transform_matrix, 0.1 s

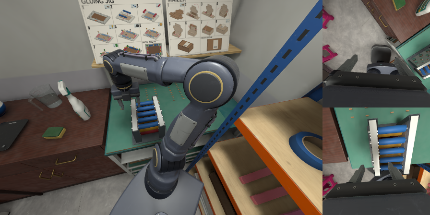R 334 -292 237, 0 0 -100, -71 -70 0, 69. L 458 146 391, 0 0 -100, 0 -100 0, 110. Base. Head -58 49. Camera 13 -66 638, 35 -56 -75, -85 -53 0
right matrix: 0.704 -0.710 -0.003 0.334 -0.710 -0.704 0.000 -0.292 -0.002 0.002 -1.000 0.237; gripper: 0.069
left matrix: 1.000 0.000 -0.002 0.458 0.000 -1.000 0.001 0.146 -0.002 -0.001 -1.000 0.391; gripper: 0.110
base: 0.000 0.000 0.000
head: -1.011 0.854

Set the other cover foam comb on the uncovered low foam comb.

right matrix: 0.704 -0.710 -0.003 0.335 -0.710 -0.704 0.000 -0.293 -0.002 0.002 -1.000 0.238; gripper: 0.073
left matrix: 1.000 0.000 -0.001 0.458 0.000 -1.000 0.000 0.146 -0.001 0.000 -1.000 0.391
head: -1.008 0.852
